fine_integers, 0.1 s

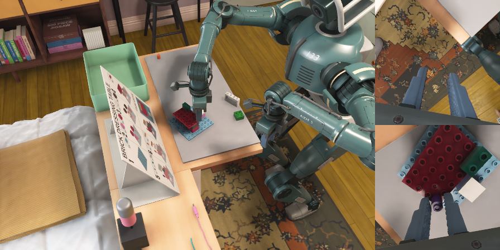R 515 19 77, 1 0 -100, -26 -97 0, 20. L 346 235 119, 0 0 -100, -86 -51 0, 30. Base. Camera 789 862 1028, -17 -64 -75, -96 29 -3
51476,1868,7737,31133,-4125,95,2028,34647,23476,11945,27278,-15564,-22,3008,0,0,0

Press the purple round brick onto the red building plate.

51474,1873,7837,31101,-4114,125,2404,34655,23477,11984,27280,-15563,-18,3008,1,0,0
